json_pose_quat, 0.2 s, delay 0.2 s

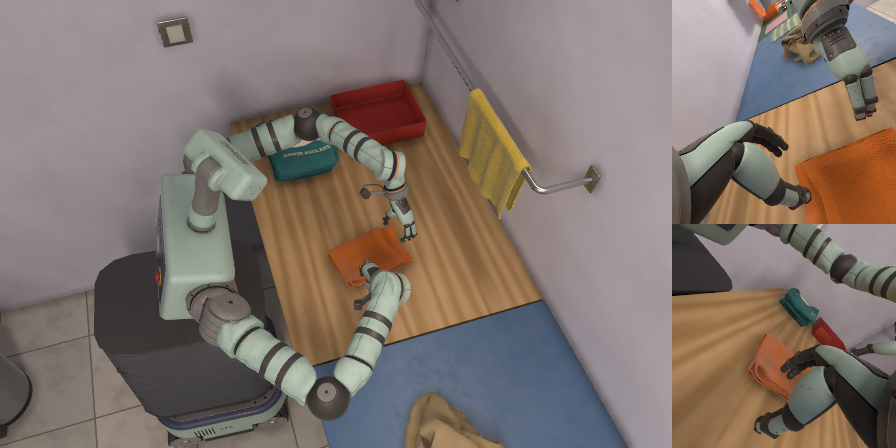R 495 -149 886, -1 8 -100, -4 100 8, 61, tips 12 2 104, 18 76 105, 3 76 105. L 598 -32 943, -19 10 -98, -55 81 18, 53, tips 13 -7 105, 18 -72 105, 4 -72 105. Base. Camera 249 -884 2265, 12 56 -82, 98 -22 0
{"right": {"position": [0.495, -0.149, 0.886], "rotation": [0.006, 0.021, -0.999, -0.041], "gripper": 0.061, "thumb": [0.012, 0.002, 0.104], "index": [0.018, 0.076, 0.105], "middle": [0.003, 0.076, 0.105]}, "left": {"position": [0.598, -0.032, 0.943], "rotation": [0.075, 0.297, -0.949, -0.074], "gripper": 0.053, "thumb": [0.013, -0.007, 0.105], "index": [0.018, -0.072, 0.105], "middle": [0.004, -0.072, 0.105]}, "base": [0.000, 0.000, 0.000]}

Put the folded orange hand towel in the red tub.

{"right": {"position": [0.508, -0.163, 0.922], "rotation": [-0.007, -0.091, -0.993, -0.069], "gripper": 0.053, "thumb": [0.012, 0.009, 0.104], "index": [0.018, 0.071, 0.105], "middle": [0.003, 0.074, 0.105]}, "left": {"position": [0.571, -0.024, 0.941], "rotation": [0.026, 0.400, -0.915, -0.040], "gripper": 0.054, "thumb": [0.013, -0.006, 0.105]}}
